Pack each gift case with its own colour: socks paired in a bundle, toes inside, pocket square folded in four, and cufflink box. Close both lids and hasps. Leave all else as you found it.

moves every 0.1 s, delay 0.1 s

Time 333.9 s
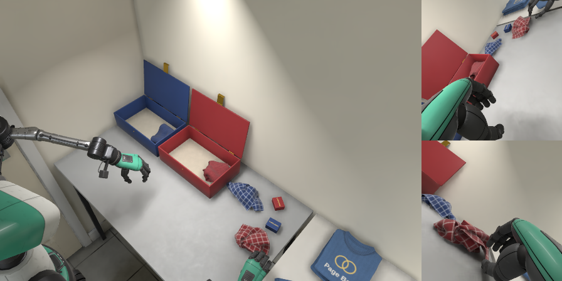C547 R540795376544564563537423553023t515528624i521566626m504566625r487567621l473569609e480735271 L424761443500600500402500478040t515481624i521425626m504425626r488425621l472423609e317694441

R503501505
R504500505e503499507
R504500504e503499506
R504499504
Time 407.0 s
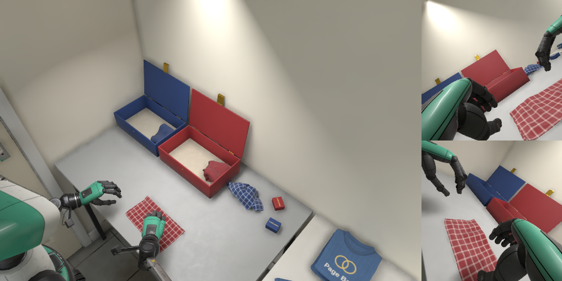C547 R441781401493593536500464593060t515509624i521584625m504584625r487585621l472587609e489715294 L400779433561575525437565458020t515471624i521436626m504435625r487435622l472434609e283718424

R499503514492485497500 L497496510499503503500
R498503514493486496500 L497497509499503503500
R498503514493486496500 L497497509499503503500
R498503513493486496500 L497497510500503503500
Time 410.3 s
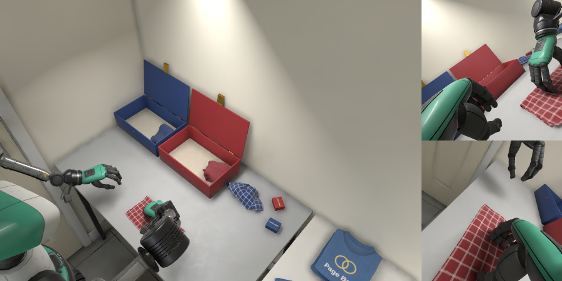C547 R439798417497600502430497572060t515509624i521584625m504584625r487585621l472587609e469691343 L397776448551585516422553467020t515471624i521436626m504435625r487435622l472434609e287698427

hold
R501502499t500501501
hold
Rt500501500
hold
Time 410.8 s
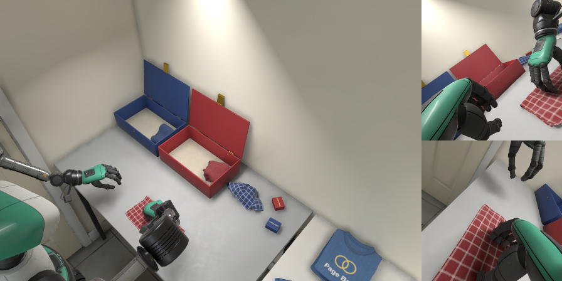C547 R439798417498600502430497572060t515509625i521584625m504584625r487585621l472587609e469691344 L397777448551585516422553467020t515471624i521436626m504435625r487435622l472434609e287698427

Rt499501500
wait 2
R500503499500500500500
R500503500500500499500
R499504500499500499500
R499504500499500499500
R500503500499500499500
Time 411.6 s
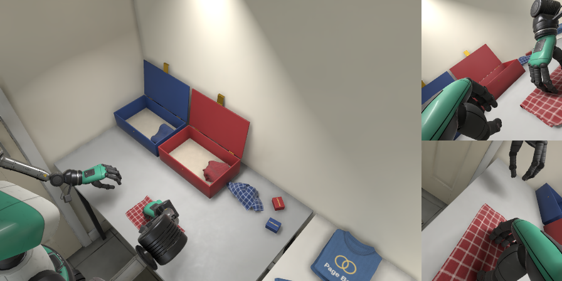C547 R438798417499600501430499572060t515509625i521584625m504584625r487585621l472587609e468690344 L397776448551585516422553467020t515471624i521436626m504435625r487435622l472434609e287698427

Rt499501499
R500503499
R500504499
Rt501500500
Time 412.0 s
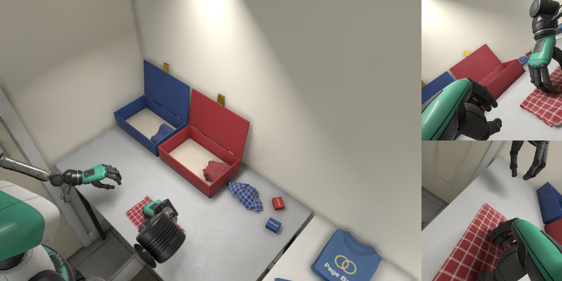C547 R438798417500600500430500572059t514510624i521584625m504584625r487585621l472587609e467689345 L397777448551585516422553467020t515471624i521436626m504435625r487435622l472434609e287698427

hold
Rt501500501i500500501
hold
Rm500501502
Rt501503500i500498500m500498501r500497500l500496500
Rt500504500i500496500m500495500r500495500l500494500
R500504499m500495500r500495500l500494500
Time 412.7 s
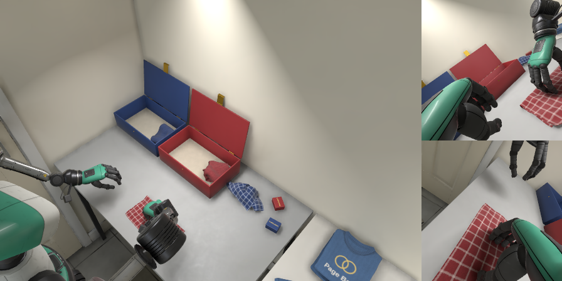C547 R438798417500600501430499572058t515510625i521583626m504584625r487584621l472586609e468690345 L397776448551585516422553467020t515471624i521436626m504435625r487435622l472434609e287698427

R501503499498500500500t500504500i500496500m500495500r500495500l500494500
Rt500504500i500496500m500495500r500495500l500494500
Rt500504500i500495500m500495500r500495500l500494500
Rt500504500i500495500m500495500r500495500l500494500
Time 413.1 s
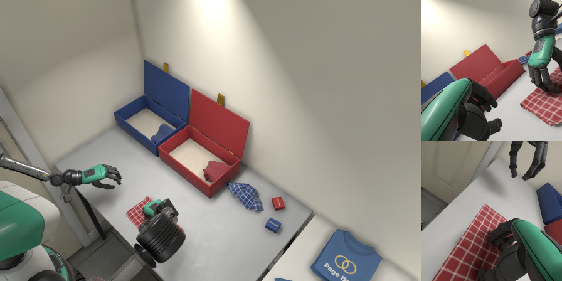C547 R438798417500600500430500572050t515514625i521581626m504578625r487578621l472577609e467690345 L397777448551585516422553467020t515471624i521436626m504435625r487435622l472434609e287698427

R500504498t500504500i500495500m500495500r500495500l500494500
Rt500505500i500494500m500495500r500495500l500494500
Rt500505500i500494500m500495500r500495500l500495500
R501503499t500505500i500494500m500495500r500495500l500495500
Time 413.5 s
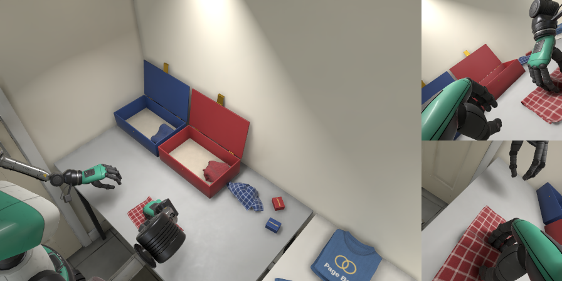C547 R438798417500600500430500572042t515518625i521576626m504573625r487571621l472569609e467690345 L397776448551585516422553467020t515471624i521436626m504435625r487435622l472434609e287698427

Rt500506500i500494500m500495500r500495500l500495500
Rt500506500i500494500m500495500r500495500l500495500
Rt500506500i500494500m500495500r500495500l500495500
R500504498t500506500i500493500m500495500r500495500l500495500
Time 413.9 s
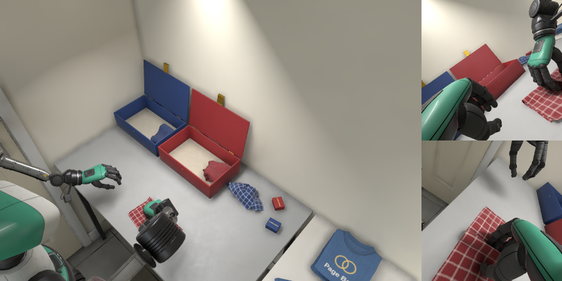C547 R438798417500600500430500572030t515523625i521570626m504567625r487565621l472563609e467689345 L397776448551585516422553467020t515471624i521436626m504435625r487435622l472434609e287698427

Rt500507500i500493500m500495500r500495500l501495500
Rt500507500i500493500m500495500r500495500l501495500
R501503499t500507499i500493499m500495500r500495500l500495500
Rt500507499i500493499m500495500r500495500l500495500
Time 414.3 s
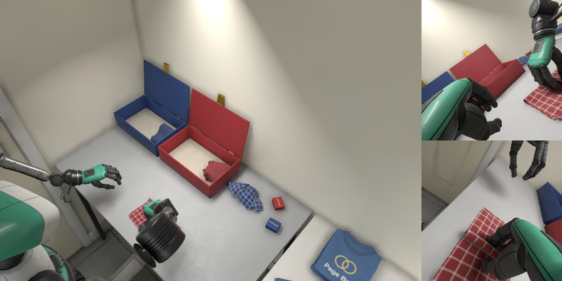C547 R438798417500600500430500572016t515530625i521563626m504560625r487558621l473557609e467689345 L397776448551585516422553467020t515471624i521436626m504435625r487435622l472434609e287698427

Rt500506500i500494500m500495500r500495500l500495500
R500503499t500505500i500495500m500495500r500495500l500495500
Rt500506500i500494500m500495500r500495500
Rt500507500i500493500m500495500r500495500
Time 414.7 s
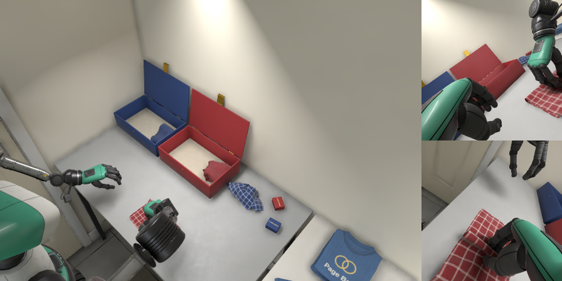C547 R438798417500600499430500572004t515536625i521556626m504554625r487552622l472550609e467689345 L397776448551585516422553467020t515471624i521436626m504435625r487435622l472434609e287698427

Rt500503499i500493499m500494500
Rt500506498i500496499m500498499
Rt501516495i499492497m500496498
Rt502525492i499488496m501495497
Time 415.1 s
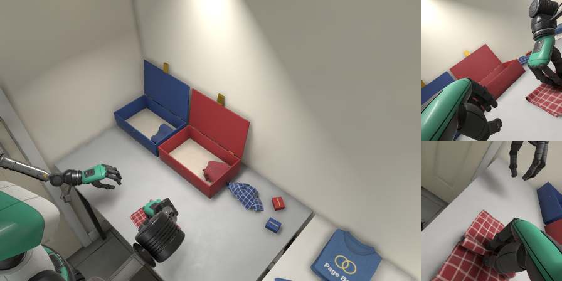C547 R438798417500600499430501572000t515536626i521552626m504550626r487547622l472549609e467689346 L397776448551585516422553467020t515471624i521436626m504435625r487435622l472434609e287698427

Rt503530488i499485494m501493496
R500504499
hold
Rm500491496
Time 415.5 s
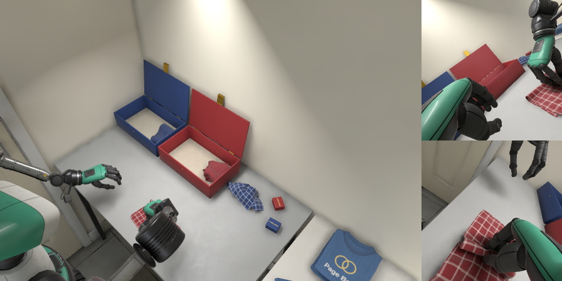C547 R439798417500600499430501572000t515538626i525552626m504552626r487547622l472548609e467689345 L397776448551585516422553467020t515471624i521436626m504435625r487435622l472434609e287698427

hold
Ri495486494
hold
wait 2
R500501499e504503496
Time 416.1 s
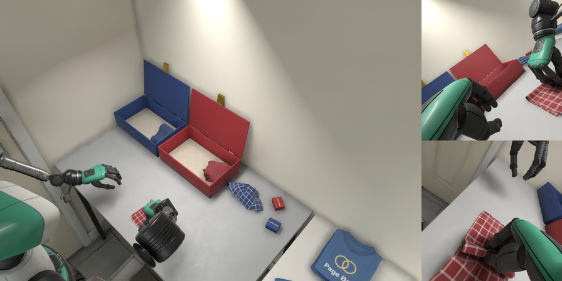C547 R438798417500600499430501572000t514540625i523551626m503551626r487547622l472548609e467689345 L397776448551585516422553467020t515471624i521436626m504435625r487435622l472434609e287698427

R500497499e504501496
R500493499e503498496
R500488500e502494495
R500486500e501491494
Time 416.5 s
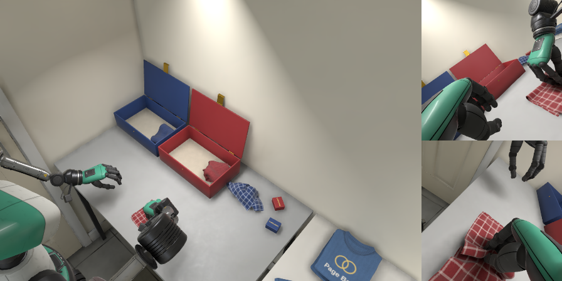C547 R438796417500600499430501572000t514540625i523551626m503551626r487547622l472548609e468689344 L397777448551585516422553467020t515471624i521436626m504435625r487435622l472434609e287698427

R500484500e503493493
R500483500e503492492
R500482500e503491491
R500481500e502491492
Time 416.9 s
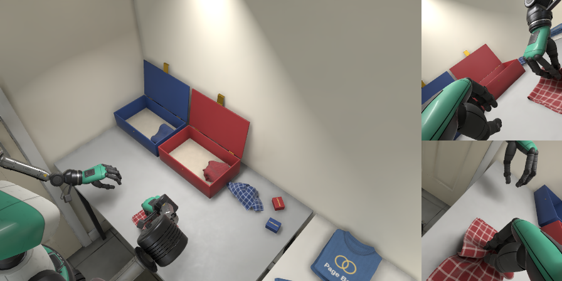C547 R438790417500600499430501572000t514540625i523551626m503551626r487547622l472548609e469686341 L397777448551585516422553467020t515471624i521436626m504435625r487435622l472434609e287698427

R500480500e501491493
R499480500e500490493
R500479500e498487493
R500480500
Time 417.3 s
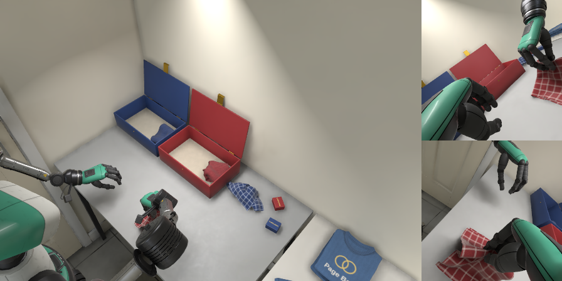C547 R438782417500600499430501572000t514540625i523551626m503551626r487547622l472548609e469682338 L397777448551585516422553467020t515471624i521436626m504435625r487435622l472434609e287698427

R500480500
R500480501500501501500
R501480502501503501500
R501481503502505501500
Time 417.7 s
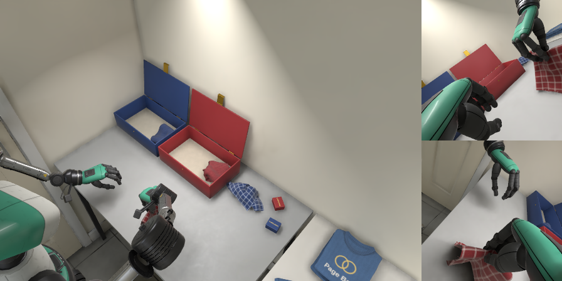C547 R439774417500600499431500572000t514540625i523551626m503551626r487547622l472548609e468677336 L397777448551585516422553467020t515471624i521436626m504435625r487435622l472434609e287698427

R501482504502506501500
R501484505502507502500
R501485505502508502500
R501486505502508502500
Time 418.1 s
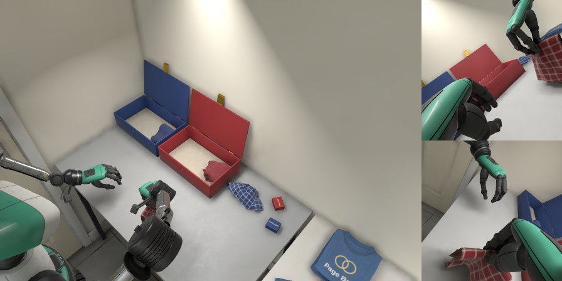C547 R439767419498600502438497578000t514540625i523551626m503551626r487547622l472548609e467673333 L397777448551585516422553467020t515471624i521436626m504435625r487435622l472434609e287698427

R501487505502507501500
R501490504502506501500
R500492503501504501500
hold
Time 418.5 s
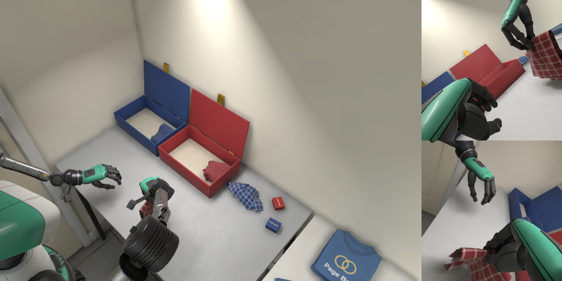C547 R439762421496600505445494583000t514540625i523551626m503551626r487547622l472548609e466669331 L397777448551585516422553467020t515471624i521436626m504435625r487435622l472434609e287698427

R500498500500501500500
hold
hold
hold
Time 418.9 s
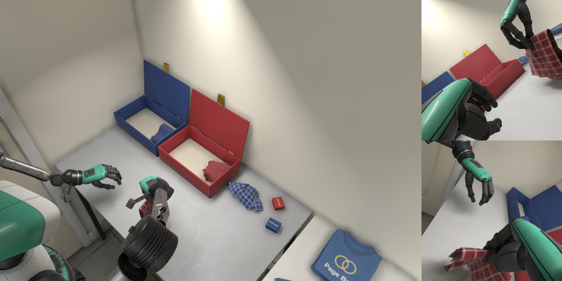C547 R439762421496600505446493584000t514540625i523551626m503551626r487547622l472548609e465668331 L397777448551585516422553467020t515471624i521436626m504435625r487435622l472434609e287698427

hold
hold
hold
hold
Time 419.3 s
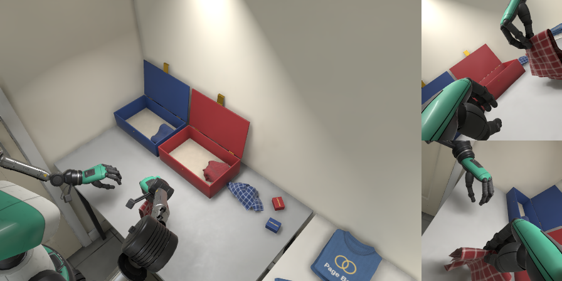C547 R439762421496600505446493584000t514540625i523551626m503551626r487547622l472548609e465668331 L397777448551585516422553467020t515471624i521436626m504435625r487435622l472434609e287698427

hold
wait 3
B504500504
B511500511
R501500501 B519501518
